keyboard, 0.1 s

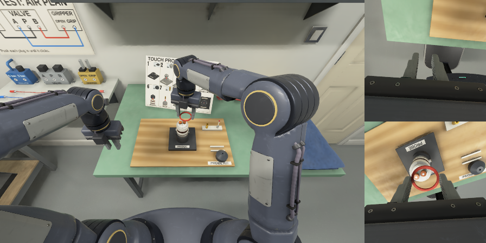R 15 483 459, 1 100 0, 96 -1 -28, 54. L -258 492 306, 0 100 -1, 100 0 1, 25. Base. Head 0 49. Camera 683, 0 76 66, 100 0 0

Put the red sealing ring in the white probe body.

R> a3 f10 x10
